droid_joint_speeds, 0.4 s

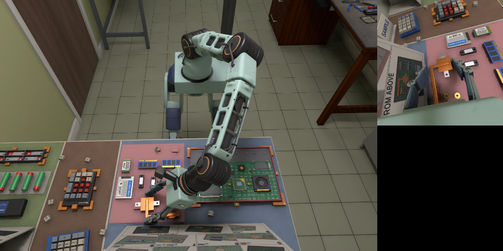R joints -26 58 -48 70 -1 58 85, 656 -171 882, 4 -65 -76, -100 -4 -1, 74. Torso joints 246. Base. Camera 922 -45 1648, -60 0 -80, 2 100 -2

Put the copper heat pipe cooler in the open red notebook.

[0.00, 0.00, 0.00, 0.00, 0.00, 0.00, 0.00, 0.59, 0.000, 0.000, 0.000, 0.000]
